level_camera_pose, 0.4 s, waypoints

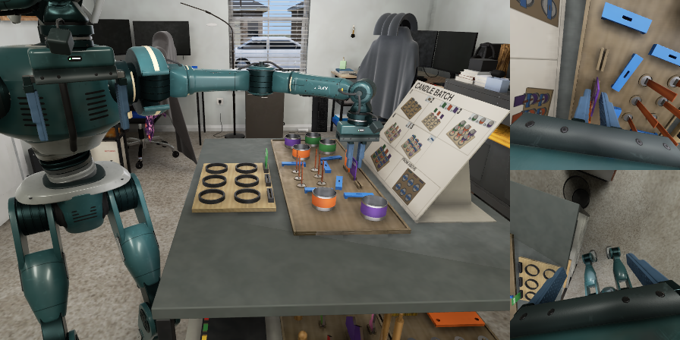R -272 155 554, 0 100 0, -85 0 -53, 110. L 289 377 962, 0 100 0, -100 0 -4, 17. Base. Camera 430, 0 38 92, 100 0 0
R432539388500600500415500447110 L572594491500600500400500496017 B500500500

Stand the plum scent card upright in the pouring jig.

L572594491500600500400500496000
